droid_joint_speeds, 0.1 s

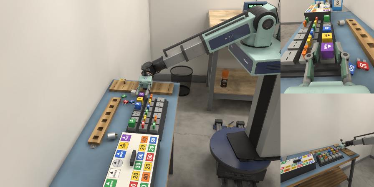R joints 3 66 100 100 86 -76 68, 707 186 886, 24 96 -16, 97 -24 0, 37. Torso joints 701. Base. Camera 709 1254 1588, 0 -84 -54, -100 3 -6

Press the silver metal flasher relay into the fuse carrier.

[0.00, 0.17, -0.024, -0.024, -0.04, -0.02, 0.18, 0.57, 0.000, 0.000, 0.000, 0.00]
